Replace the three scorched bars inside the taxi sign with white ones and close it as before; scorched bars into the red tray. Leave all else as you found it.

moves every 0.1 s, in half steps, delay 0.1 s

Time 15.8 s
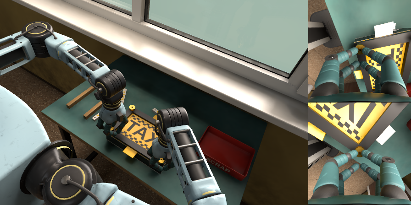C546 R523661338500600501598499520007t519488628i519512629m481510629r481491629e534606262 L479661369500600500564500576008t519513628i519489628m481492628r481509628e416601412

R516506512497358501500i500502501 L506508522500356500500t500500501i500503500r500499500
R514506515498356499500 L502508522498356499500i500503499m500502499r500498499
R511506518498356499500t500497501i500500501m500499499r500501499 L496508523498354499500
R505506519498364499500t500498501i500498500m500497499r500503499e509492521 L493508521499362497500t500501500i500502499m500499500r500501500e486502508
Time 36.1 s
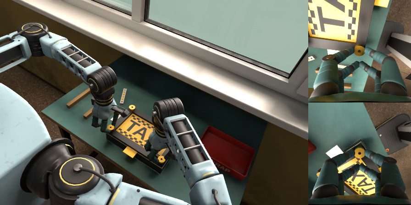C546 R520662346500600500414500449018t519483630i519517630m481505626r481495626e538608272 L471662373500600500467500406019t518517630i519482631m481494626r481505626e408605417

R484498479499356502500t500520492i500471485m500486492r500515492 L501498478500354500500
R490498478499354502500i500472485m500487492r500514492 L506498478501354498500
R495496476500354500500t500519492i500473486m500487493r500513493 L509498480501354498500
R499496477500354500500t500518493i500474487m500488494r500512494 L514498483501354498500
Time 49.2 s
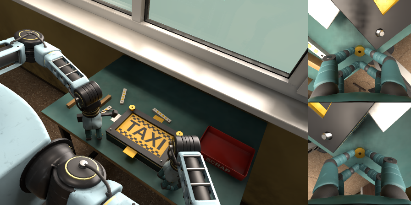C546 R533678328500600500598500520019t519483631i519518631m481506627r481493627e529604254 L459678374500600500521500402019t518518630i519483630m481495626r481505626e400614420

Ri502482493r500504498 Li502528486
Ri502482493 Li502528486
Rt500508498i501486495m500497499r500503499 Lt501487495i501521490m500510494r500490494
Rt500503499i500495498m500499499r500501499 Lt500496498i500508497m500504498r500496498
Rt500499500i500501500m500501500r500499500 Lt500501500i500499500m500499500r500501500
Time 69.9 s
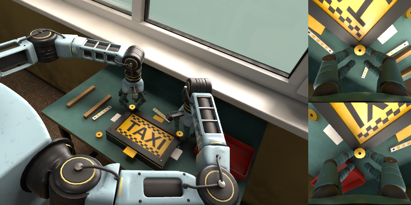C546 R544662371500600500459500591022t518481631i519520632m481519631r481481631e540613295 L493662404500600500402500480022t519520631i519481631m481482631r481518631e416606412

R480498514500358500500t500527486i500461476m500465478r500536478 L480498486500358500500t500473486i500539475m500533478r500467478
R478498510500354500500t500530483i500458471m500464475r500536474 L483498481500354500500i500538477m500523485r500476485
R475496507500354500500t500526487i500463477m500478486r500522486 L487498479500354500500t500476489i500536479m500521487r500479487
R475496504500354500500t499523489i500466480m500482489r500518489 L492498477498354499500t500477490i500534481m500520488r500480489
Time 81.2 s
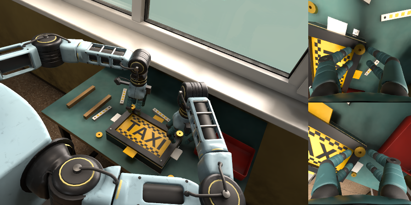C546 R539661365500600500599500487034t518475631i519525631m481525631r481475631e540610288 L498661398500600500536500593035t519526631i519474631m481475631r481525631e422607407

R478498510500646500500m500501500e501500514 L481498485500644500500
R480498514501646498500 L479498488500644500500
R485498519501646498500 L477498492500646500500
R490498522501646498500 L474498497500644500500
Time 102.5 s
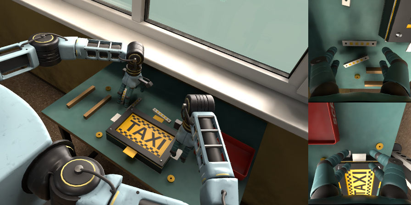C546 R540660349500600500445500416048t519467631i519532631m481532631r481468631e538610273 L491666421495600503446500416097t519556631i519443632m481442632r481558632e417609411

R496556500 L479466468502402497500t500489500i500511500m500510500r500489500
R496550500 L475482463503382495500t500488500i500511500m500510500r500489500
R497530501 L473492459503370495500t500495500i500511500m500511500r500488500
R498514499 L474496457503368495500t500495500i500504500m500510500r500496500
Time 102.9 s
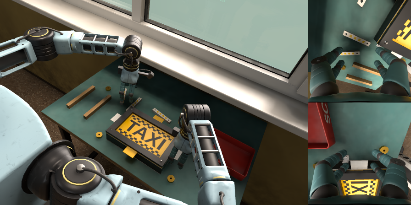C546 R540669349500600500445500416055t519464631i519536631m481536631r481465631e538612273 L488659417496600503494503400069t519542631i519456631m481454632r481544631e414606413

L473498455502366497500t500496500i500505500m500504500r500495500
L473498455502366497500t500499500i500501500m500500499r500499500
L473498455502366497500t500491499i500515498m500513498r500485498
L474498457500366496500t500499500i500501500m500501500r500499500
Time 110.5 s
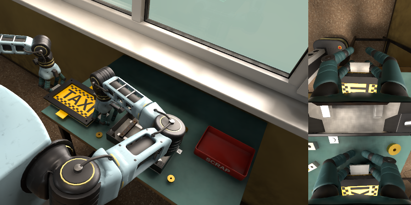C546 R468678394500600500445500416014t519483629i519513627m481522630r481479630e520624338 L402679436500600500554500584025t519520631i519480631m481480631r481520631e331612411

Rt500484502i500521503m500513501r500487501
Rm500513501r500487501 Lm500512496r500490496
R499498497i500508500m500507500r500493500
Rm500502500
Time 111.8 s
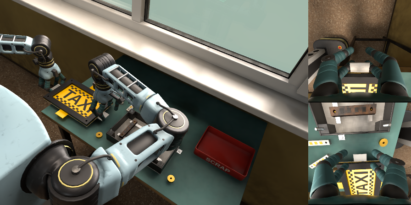C546 R469663393500600500439500421053t519465631i519535631m481535631r481464631e521617338 L402679436500600500554500584025t519520631i519480631m481481631r481520631e331612411

R557484468500608500500
R561496466500618500500
R562500464498620499500
R562500464498622499500
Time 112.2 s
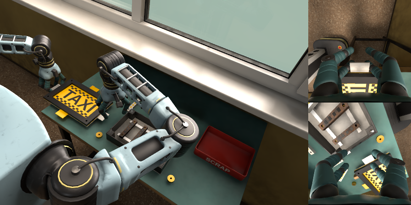C546 R478658389500600501405500469053t519465631i519535631m481535631r481464631e527616331 L402679436500600500554500584025t519520631i519480631m481480631r481520631e331612411

R558502466498614499500 Lm500508498
R552508470500602500500
R539516476500576500500
R522528485500544500500 Lm500508498
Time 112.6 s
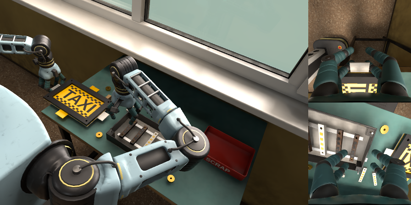C546 R488659383500600500407500537053t519465631i519535631m481535631r481464631e532618323 L402679436500600500554500584025t519520631i519480631m481480631r481520631e331612411

R509528492
R504522498500506500500
R501510498 Lm500507497
Lr500492497
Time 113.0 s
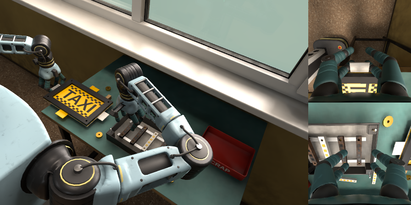C546 R491663382500600500416500555053t519465631i519535631m481535631r481464631e534620319 L402679436500600500554500584025t519520631i519480631m481480631r481520631e331612411

hold
Lm500507498
hold
Lr500493498
hold
Lm500507499
R502500497
R503500495 Lr500494498
hold
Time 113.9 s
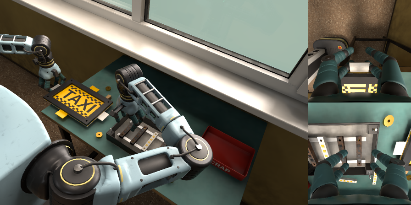C546 R491664382500600500417500555053t519465631i519535631m481535631r481464631e534620319 L402679436500600500554500584025t519520631i519480631m481479631r481519631e331612411

hold
hold
Rt500506500i500494500m500494500r500506500 Lr500494499
Rt500512500i500488500m500488500r500512500
Rt500512500i500488500m500488500r500512500
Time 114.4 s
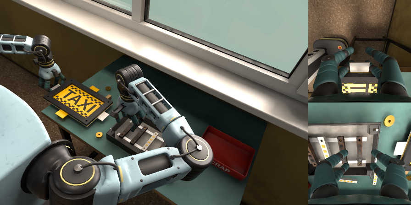C546 R491664381500600500417500555048t519468631i519533631m481533631r481467631e534620319 L402679436500600500554500584025t519520631i519480631m481480631r481520631e331612411

Rt500504499i500494499m500493499r500506499
Rt500517494i500474491m500474491r500526491
Rt500506499i500492498m500491498r500508498
Rt500516494i500477490m500477490r500523490
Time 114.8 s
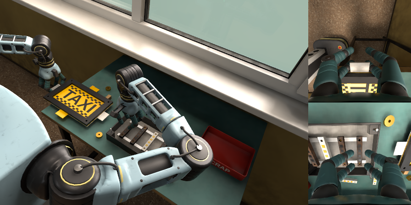C546 R491664381500600500417500555013t519484628i519514628m481514628r481486628e534620319 L402679436500600500554500584025t519520631i519480631m481480631r481521631e331612411

Rt500493503i500510504m500510504r500491504 Lm500506498
R501500498
R501512498
R501524498r500493502
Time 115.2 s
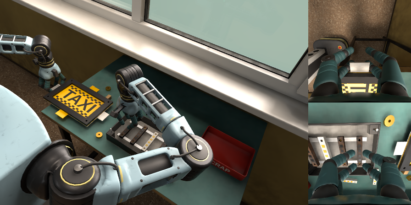C546 R491664381500600500417500555020t519481630i519517630m481517630r481483630e534620319 L402679436500600500554500584025t519520631i519480631m481480631r481521631e331612411

R499534497
R499536497e499508497
R499536497
R502532497500500500500
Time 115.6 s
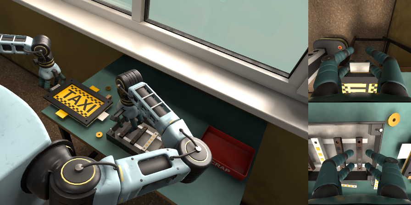C546 R491670382500600500417500555026t519479631i519521631m481521631r481479631e533622318 L402679436500600500554500584025t519520631i519480631m481480631r481521631e331612411

R502522497
hold
R499502497
hold
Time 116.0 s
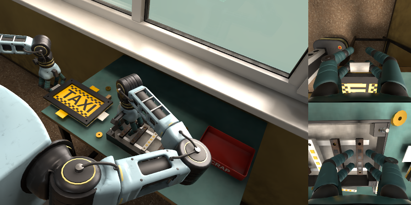C546 R491674381500600500417500555026t519479631i519521631m481521631r481479631e533623318 L402679436500600500554500584025t519520631i519480631m481480631r481521631e331612411

hold
Rt500505500i500495500m500495500r500504500 Lm500505498r500494498
Lm500505499
Rt500505500i500495500m500495500r500504500
Rt500503500i500496500m500496500r500504500 Lr500494498
Rt500508497i500487495m500487495r500512496
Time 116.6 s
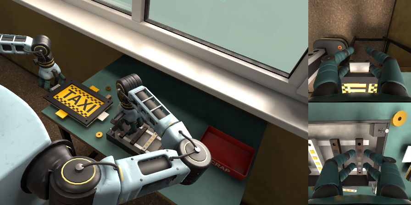C546 R491674381500600500417500555017t519484631i519517631m481517631r481482631e533623318 L402679436500600500554500584025t519520631i519480631m481479631r481520631e331612411

Rt500517492i500475487m500474487r500525488
R501486498t500519491i500472485m500472485r500527486
R501464498t500516493i500476488m500475487r500524488
R504438498t500516493 Lm500506498
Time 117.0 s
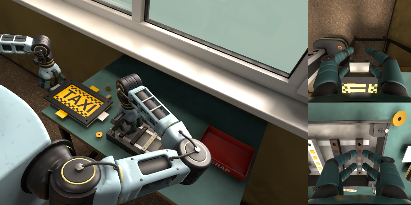C546 R491673381500600500417500555010t519487630i519513630m481513630r481487630e533623318 L402679436500600500554500584025t519520631i519480631m481479631r481520631e331612411

R509420496r500523488
R529424489m500476487 Lr500495498
R558446483 Lr500495498
R588472474 Lr500495499
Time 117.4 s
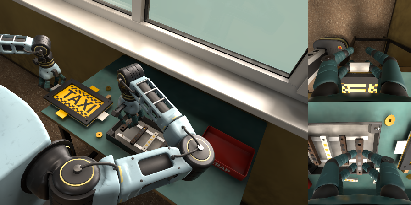C546 R493661381500600500417500555010t519487630i519513630m481513630r481487630e534618318 L402679436500600500554500584025t519520631i519480631m481479631r481520631e331612411

R610490468
R619498464
R625500463t500515494i500477489m500477488r500522489
R625502463
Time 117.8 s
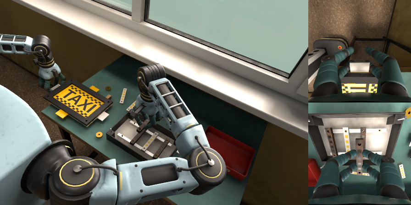C546 R510658377500600500417500555010t519487630i519513630m481513630r481487630e538616306 L402679436500600500554500584025t519520631i519480631m481480631r481521631e331612411

R626502464
R626502464t500514494i500478489m500478489r500521490 Lm500505499
R626502464t500513494i500479489m500479489r500520490
R626502464i500480490m500480490r500519491
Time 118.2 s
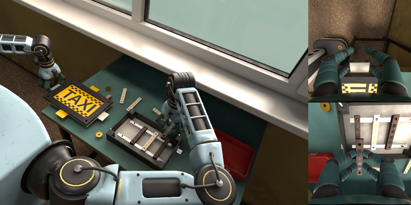C546 R533658371499600500417499555010t519487630i519513630m481513630r481487630e540614295 L402679436500600500554500584025t519520631i519480631m481480631r481521631e331612411

R624502465t500512495i500481491
R624502465
R624500465
R625500466m500480491
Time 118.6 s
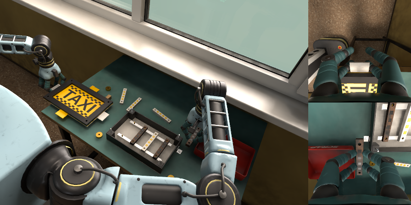C546 R555659365499600500417499555010t519487630i519513630m481513630r481487630e540614290 L402679436500600500554500584025t519520631i519480631m481479631r481521631e331612411

R625502466e502486517 Lr500495499
R623502466e500490528
R621500465e501490542
R607506469m500481491r500518492
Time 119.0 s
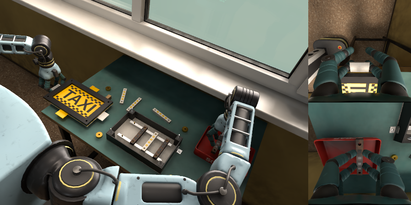C546 R577659359499600500417499555010t519487630i519513630m481513630r481487630e540612292 L402679436500600500554500584025t519520631i519480631m481479631r481521631e331612411

R587518476
R557530484
R529540493
R509538496499500497500
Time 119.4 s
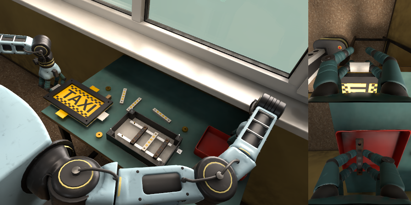C546 R594662354499600500417499555010t519487630i519513630m481513630r481487630e540612300 L402679436500600500554500584025t519520631i519480631m481479631r481521631e331612411

Lr500494499
hold
Lm500506499
hold
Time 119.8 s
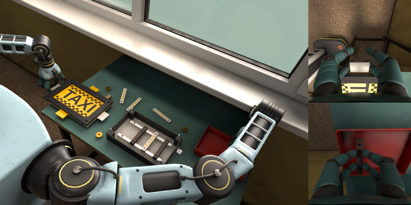C546 R595667354500600500417500555010t519487630i519513630m481513630r481487630e540613301 L402679436500600500554500584025t519520631i519480631m481479631r481521631e331612411

hold
R498500499
hold
R497500501
Lr500494498
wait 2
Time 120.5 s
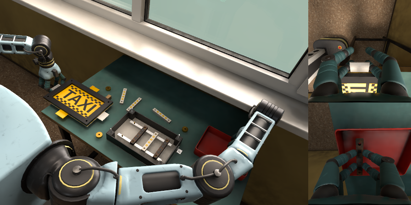C546 R595667354500600500417500555010t519487630i519513630m481513630r481487630e540613301 L402679436500600500554500584025t519520631i519480631m481479631r481521631e331612411

R496512502
R494528506
R494542506
R495544501
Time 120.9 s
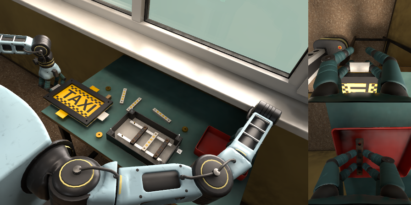C546 R595670355500600500417500555010t519487630i519513630m481513630r481487630e539614302 L402679436500600500554500584025t519520631i519480631m481479631r481520631e331612411

R497538498
R497528498
R498516499
hold
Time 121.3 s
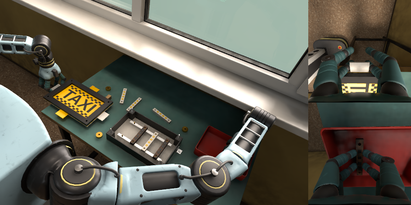C546 R594677355500600500417500555010t519487630i519513630m481513630r481487630e539617302 L402679436500600500554500584025t519520631i519480631m481479631r481520631e331612411

Lr500495498
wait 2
Rt500506498i500490496m500490496r500509496 Lm500505498
Rt500501500i500501500m500499500r500499500
Rt500498500i500502500m500502500r500498500
Rt500496500i500504500m500504500r500496500
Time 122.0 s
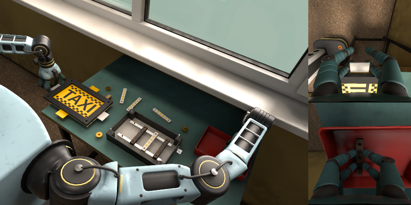C546 R594677356500600500417500555012t519486631i519515631m481514631r481485630e539617303 L402679436500600500554500584025t519520631i519480631m481480631r481521631e331612411

Rt500494500i500505500m500506500r500495500
Rt500494500i500505500m500506500r500495500
hold
Rm500504500r500498500
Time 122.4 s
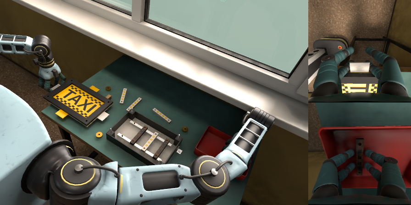C546 R594677356500600500417500555024t519480631i519520631m481520631r481480630e539617303 L402679436500600500554500584025t519520631i519480631m481480631r481521631e331612411

R499484497t500500501m500501501r500499501 Lr500495499
R499456497 Lm500505499
R494428499
R486410501
